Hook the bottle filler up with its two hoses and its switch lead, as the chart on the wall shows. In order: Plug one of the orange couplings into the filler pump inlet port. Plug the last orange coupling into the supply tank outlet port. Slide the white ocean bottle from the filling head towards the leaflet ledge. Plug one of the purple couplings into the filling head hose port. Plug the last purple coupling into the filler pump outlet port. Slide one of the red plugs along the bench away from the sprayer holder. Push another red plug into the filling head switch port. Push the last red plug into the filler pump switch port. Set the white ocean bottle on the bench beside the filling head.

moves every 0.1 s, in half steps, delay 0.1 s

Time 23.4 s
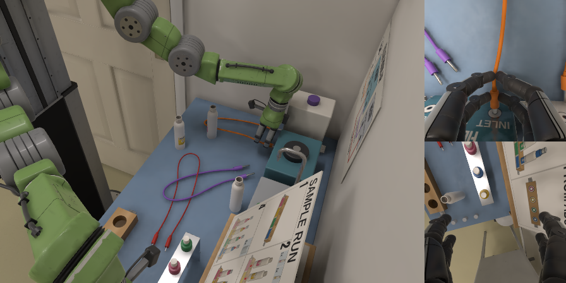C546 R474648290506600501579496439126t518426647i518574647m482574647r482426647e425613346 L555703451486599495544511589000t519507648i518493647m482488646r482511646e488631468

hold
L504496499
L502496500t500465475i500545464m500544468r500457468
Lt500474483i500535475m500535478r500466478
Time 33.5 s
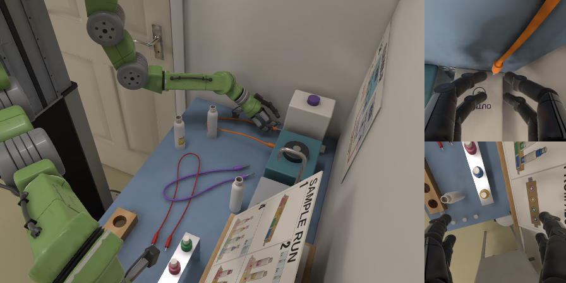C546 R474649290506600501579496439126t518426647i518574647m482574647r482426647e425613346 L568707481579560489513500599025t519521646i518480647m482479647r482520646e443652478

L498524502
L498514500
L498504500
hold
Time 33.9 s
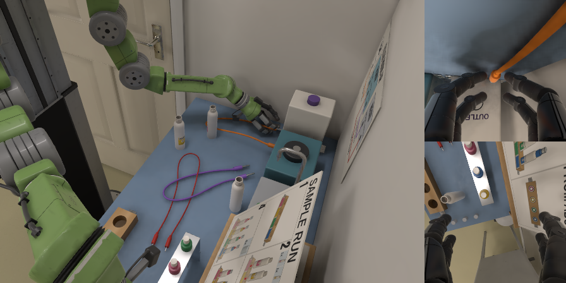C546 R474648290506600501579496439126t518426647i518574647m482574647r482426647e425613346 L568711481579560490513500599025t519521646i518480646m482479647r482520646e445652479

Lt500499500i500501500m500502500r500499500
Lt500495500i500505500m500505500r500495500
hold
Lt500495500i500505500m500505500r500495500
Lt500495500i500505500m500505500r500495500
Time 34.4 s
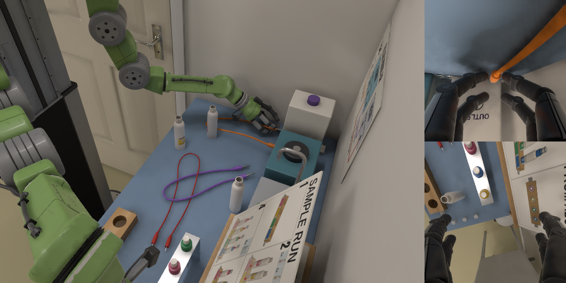C546 R474649290506600501579496439126t518426647i518574647m482574647r482426647e425613346 L568711481579560490513500599018t518516646i518482647m482484647r482516647e445652479

Lt500495500i500506500m500505500r500495500
Lt500495500i500506500m500505500r500495500
Lt500501500i500501500m500505500r500495500
Lt500501500i500501499m500505500r500495500
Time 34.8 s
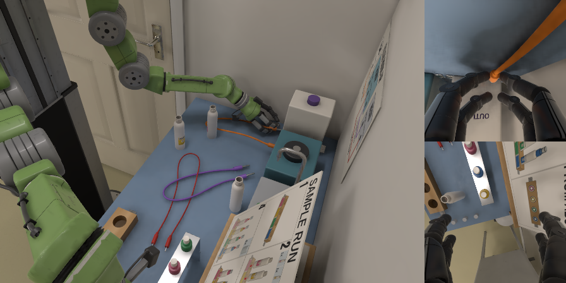C546 R474648290506600501579496439126t518426647i518574647m482574647r482426647e425613346 L568710481579560489513500599012t518513647i518485648m482489647r482511647e445653479

Lm500505500r500495500
Lt500496498i500506497m500504498r500496498
Lt500483492i500525488m500521488r500479488
Lt500472484i500540476m500535474r500465475
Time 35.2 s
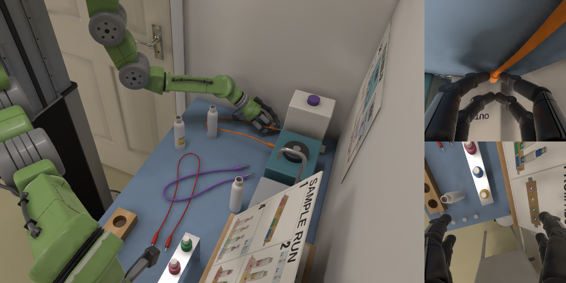C546 R474649290506600501579496439126t518426647i518574647m482574647r482426647e425613346 L568711481579560490513500599012t518513646i518485646m482493646r482507646e445653479

Lt500467479i500545468m500541466r500460467
Li500544469m500540468r500461468
Lt500469480r500461469
hold
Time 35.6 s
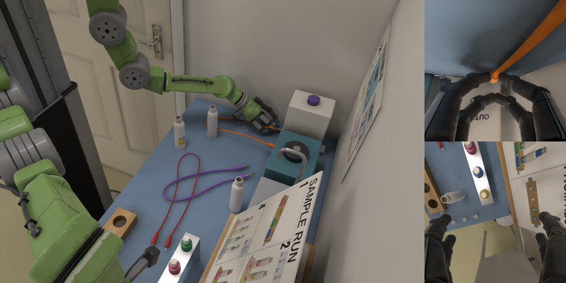C546 R474649290506600501579496439126t518426647i518574647m482574647r482426647e425613346 L568711481579560490513500599007t518511645i518487646m482495645r482504644e445653479

hold
L489486498500506500500
L480474494500512500500
L480462492500516500500t500472483i500541472m500537472r500464472
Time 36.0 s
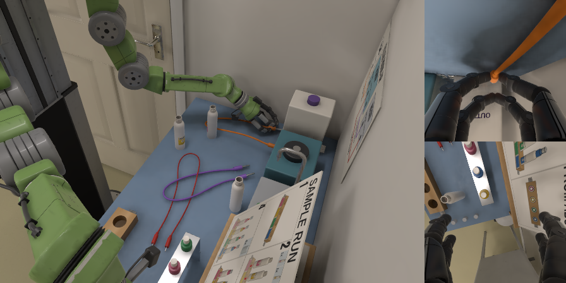C546 R474649290506600501579496439126t518426647i518574647m482574647r482426647e425613346 L567709481579560488516500599007t518511645i518487646m482495645r482504644e444653479

L480460492500520502500t500471482i500542471m500538471r500463471
L486464493500520502500t501474485i500539475m500534475r500466476
L492472493500516500500t501471482i500542471m500538471r500463471
L499482494500512500500t500472483i500541472m500537472r500464472
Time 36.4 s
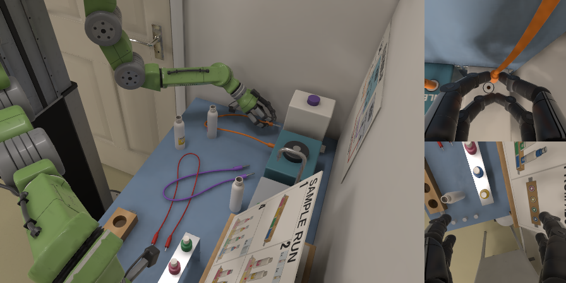C546 R474648290506600501579496439126t518426647i518574647m482574647r482426647e425613346 L563702479576561478528500596007t518511645i518487646m482495645r482505644e441652479

L502490498500510500500t500477488i500534480m500530480r500470480
L502494500t500483492i500526487m500522487r500478487
Lt500486494i500523490m500519490r500482490
hold
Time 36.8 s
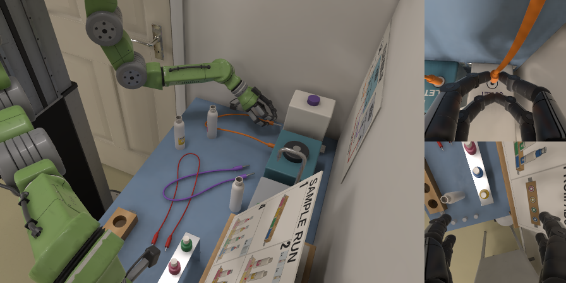C546 R474649290506600501579496439126t518426647i518574647m482574647r482426647e425613346 L564700478575561474533500594008t519511646i518487646m482495645r482505645e442652479

hold
L500498500
L504498499500502500500
L508498498500504502500
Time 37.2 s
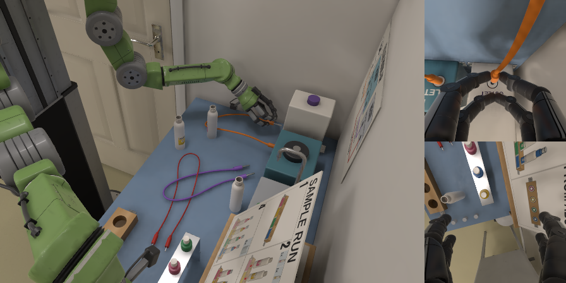C546 R474648290506600501579496439126t518426647i518574647m482574647r482426647e425613346 L564700478575561474533500594009t518512646i518487646m482495645r482505645e442652479

L508498498
L508496498500502502500
L505498497500502500500
L507498496
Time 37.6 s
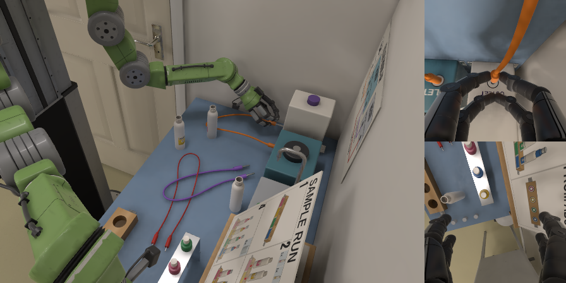C546 R474648290506600501579496439126t518426647i518574647m482574647r482426647e425613346 L566700477573562472536500593009t518512646i518487646m482495645r482505645e444652479

L505500497
L508498498
L508498498
L508498498
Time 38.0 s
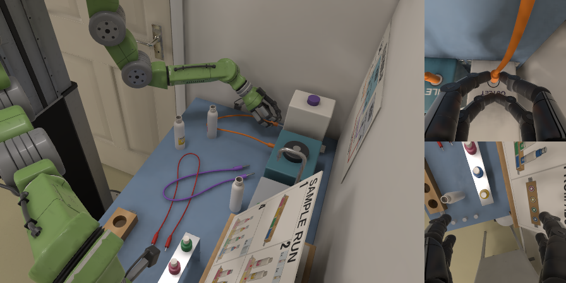C546 R474648290506600501579496439126t518426647i518574647m482574647r482426647e425613346 L568700476573562472536500593009t518512646i518487646m482495645r482505645e446652480

L508498498
L507498496
L507498496
L509498496t500482491i500527485m500524486r500477486
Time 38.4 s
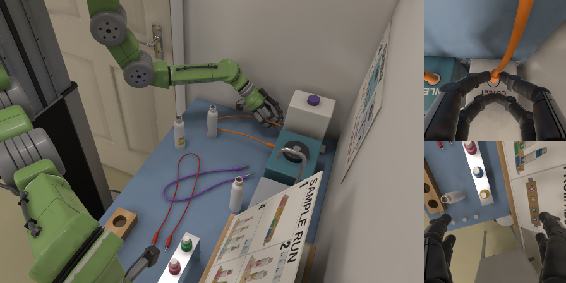C546 R474648290506600501579496439126t518426647i518574647m482574647r482426647e425613346 L569700476573562472536500593009t518512646i518487646m482495645r482505645e448651480

L511498495t500478489i500532482m500528482r500473483
L513496495t500475486i500535478m500532478r500469479
L513498495t500472484i500539474m500535474r500466475
Lt500470481i500542470m500538470r500462471
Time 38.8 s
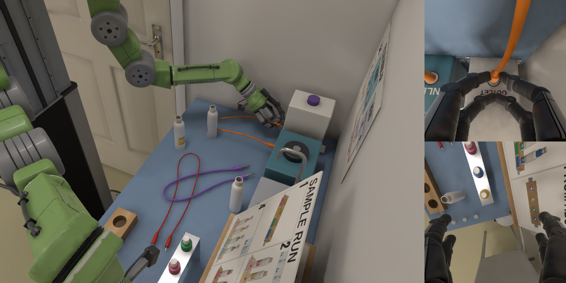C546 R474648290506600501579496439126t518426647i518574647m482574647r482426647e425613346 L571700475573562472536500593008t519511646i518487646m482495645r482505645e449651480

L508496498t500469480i500544468m500539468r500461469
hold
Lt499470481
hold
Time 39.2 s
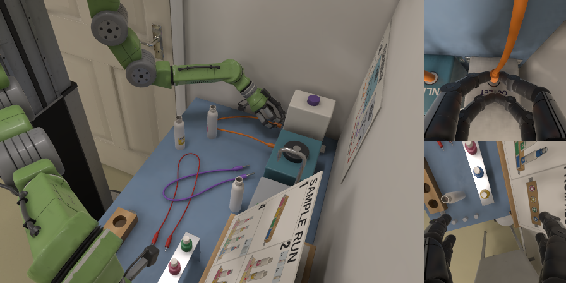C546 R473648290506600501579496439126t518426647i518574647m482574647r482426647e425613346 L571700475573562472536500593007t519511645i518487646m482496645r482505644e450651480

L504498499
L502496500
L500496502t500484492i500525487m500522487r500478487
Lt501500500i500501500m500501500r500499500
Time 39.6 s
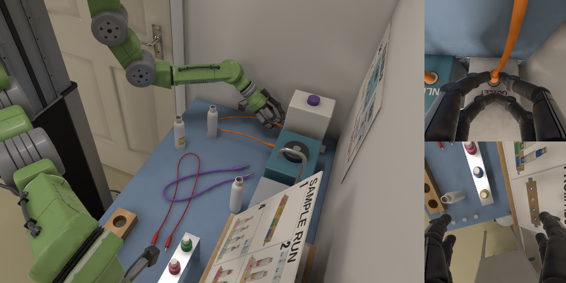C546 R474648290506600501579496439126t518426647i518574647m482574647r482426647e425613346 L571700475573562472536500593007t518511645i518487646m482495645r482505644e450651480

L502498500t500501500i500499500m500499500r500501500
Lt500501500i500499500m500499500r500501500
Lt500501499i500499499m500499499r500501499
Lt500502500i500498500m500498500r500502500
Lt500502500i500498500m500497500
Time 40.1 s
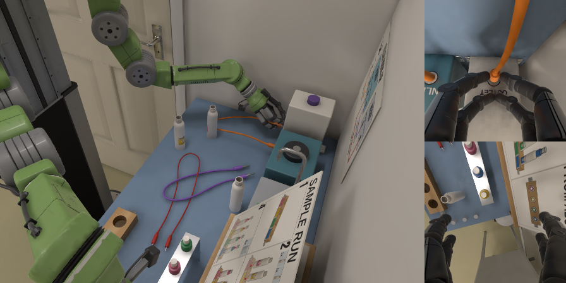C546 R474648290506600501579496439126t518426647i518574647m482574647r482426647e425613346 L571700475573562472536500593014t519514645i518484646m482493645r482508645e450651480

Lr500501500
L497498503t500499500i500500499
L491500504i500501500
L487500505t500499500m500496501r500503500
L487500505t500501501m500494501r500506501
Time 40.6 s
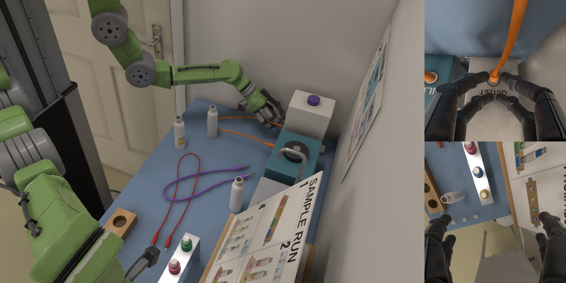C546 R474649290506600501579496439126t518426647i518574647m482574647r482426647e425613346 L570700475573562472536500593014t519514646i518484646m482491645r482509645e449651480

L487500505
L487502505r500504501
Lt500501500i500499500m500498500r500503500
Lt500501500r500502500
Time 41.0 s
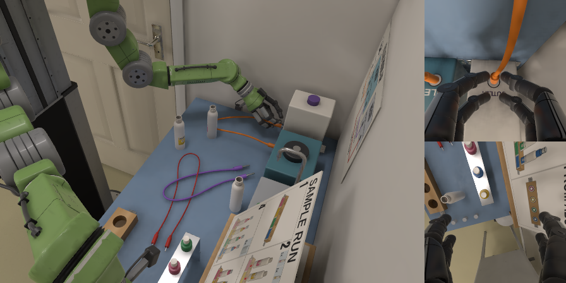C546 R474648290506600501579496439126t518426647i518574647m482574647r482426647e425613346 L568700476573562472536500593015t519515646i518484646m482485646r482514646e447652480

Lt500498501i500501501m500501501r500499501
Lt500496501i500504501m500503501r500497501
Lt500495500i500504500
Lt500493500i500506500m500505500r500495500
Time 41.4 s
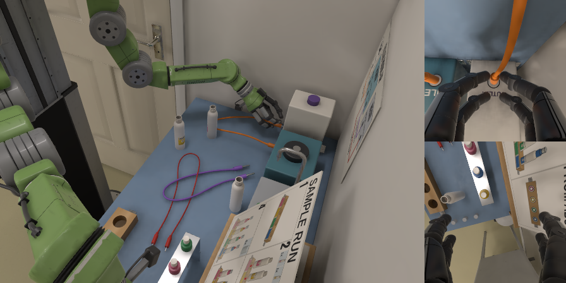C546 R474649290506600501579496439126t518426647i518574647m482574647r482426647e425613346 L568700476573562472536500593011t519513647i518485647m482486647r482514647e447652480

Lt500494500i500506500m500506500r500495500
Lt500499500i500503500r500495500
Lt500500499i500500499m500506500r500494500
Lm500506500r500494500
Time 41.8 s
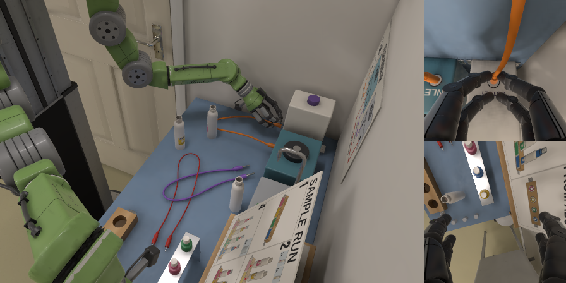C546 R474648290506600501579496439126t518426647i518574647m482574647r482426647e425613346 L568700476573562472536500593006t519510648i518488648m482492647r482509647e447652480

Lm500506500r500494500
Lm500507499r500493499
Lt500492497i500510496m500511494r500489494
Lr500489494
Li500510497m500511494
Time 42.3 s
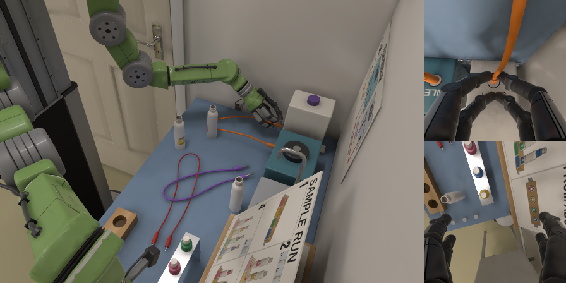C546 R474648290506600501579496439126t518426647i518574647m482574647r482426647e425613346 L568700476573562472536500593004t519509647i518488646m482494648r482506648e447652480

L502498500t500492497i500511496m500512494r500488494
L506498499i500512496m500513494r500487494
L509498496t500491496i500513495m500514493r500486493
L511498495t500494497i500509496m500511495r500490495
L515496495i500509497
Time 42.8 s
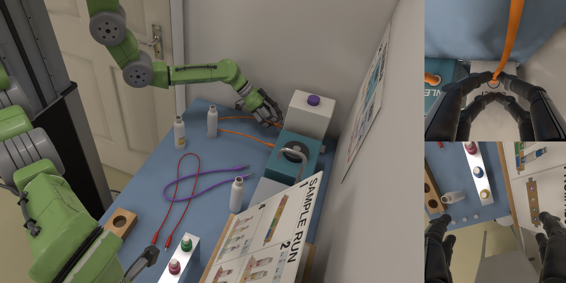C546 R473648290506600501579496439126t518426647i518574647m482574647r482426647e425613346 L568700476573562472536500593003t519508647i518489646m482494647r482506647e447652480

L519496494
L521496493
L523494491
L526494490
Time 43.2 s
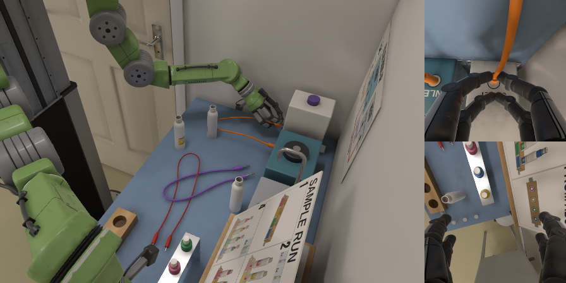C546 R473648290506600501580496439126t518426647i518574647m482574647r482426647e425613346 L569701476572563472536500593003t519509646i518489646m482494647r482506647e449651480

L528496490
L532496489
L525498490
L523494493
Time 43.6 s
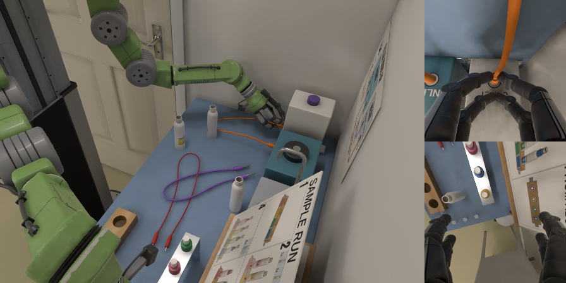C546 R473648290506600501579496439126t518426647i518574647m482574647r482426647e425613346 L571701475572563472536500593004t519509646i518490646m482495646r482506647e450651480

hold
hold
hold
L518496496
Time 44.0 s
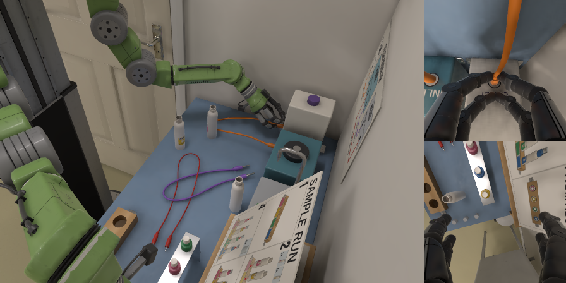C546 R473648290506600501579496439126t518426647i518574647m482574647r482426647e425613346 L571701475572563472536500593004t519509646i518490646m482495646r482506647e451651480

L514496497
L508496498
L504496501
L500498502
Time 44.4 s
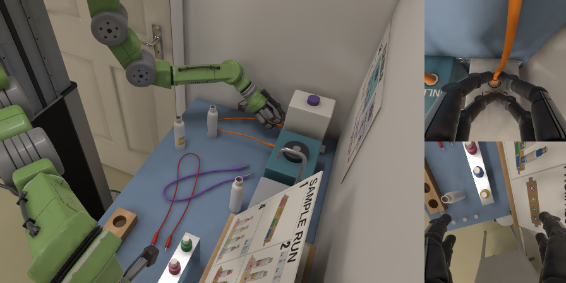C546 R473648290506600501579496439126t518426647i518574647m482574647r482426647e425613346 L571700475573563472536500593004t519509646i518490646m482495647r482506647e450651480

L497498503
L497498503m500510496
hold
hold
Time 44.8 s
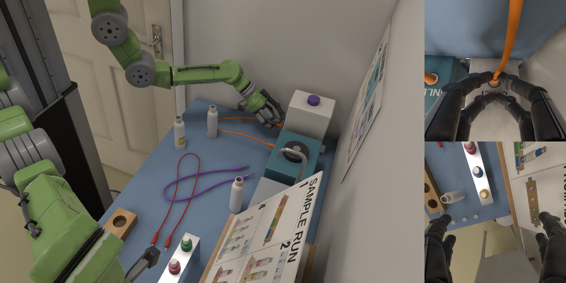C546 R474649290506600501579496439126t518426647i518574647m482574647r482426647e425613346 L571700475573562472536500593004t519509647i518489646m482495647r482506647e449651480

Lt500494497i500507497m500508496r500491496
Lt500500499i500501499m500500498r500500498
Lt500506500i500495500m500491499r500509500
Lt500508500i500493501m500488500r500512500
Lt500508501i500493501
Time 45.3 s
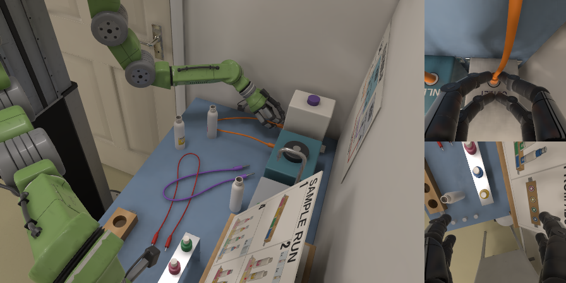C546 R474649290506600501579496439126t518426647i518574647m482574647r482426647e425613346 L570700475573562472536500593009t519512646i518487646m482491646r482510646e449651480

Lt500504500
Li500498500r500502500
hold
L492486502t500505500i500496500m500495500r500505500
